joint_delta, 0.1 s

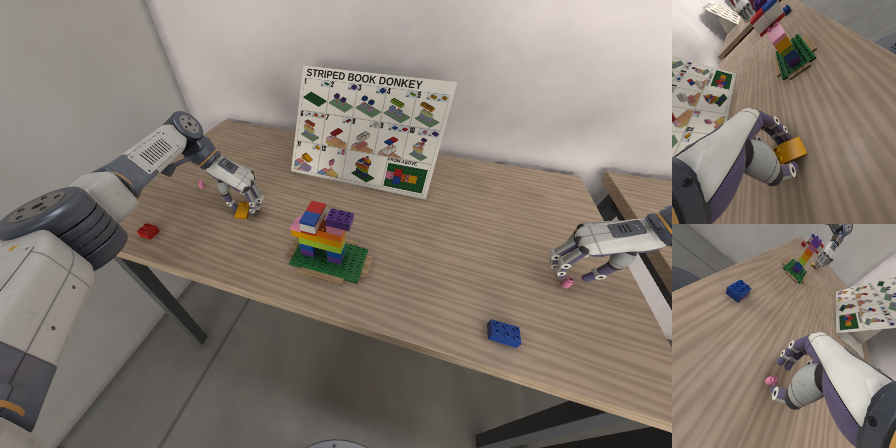R joints 85 91 -92 90 127 -73 -80, 419 -492 793, 0 0 -100, 34 94 0, 32, tips 15 23 125, 23 70 125, 6 70 125, -10 40 66, -22 39 59. L joints 80 24 -77 32 114 -90 -95, 668 224 766, 0 0 -100, 20 98 0, 33, tips 15 -22 124, 23 -70 125, 7 -70 125, -10 -40 66, -22 -39 59. Torso joints 532. Base. Head -2 46. Camera 131 -3 1245, 70 -2 -71, -3 -100 0

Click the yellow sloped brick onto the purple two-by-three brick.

Ri500500500m500500500r500500499l500500500 L499500501501499502499492t500496500i500505500m500505500r500500500l500500500 B500500500
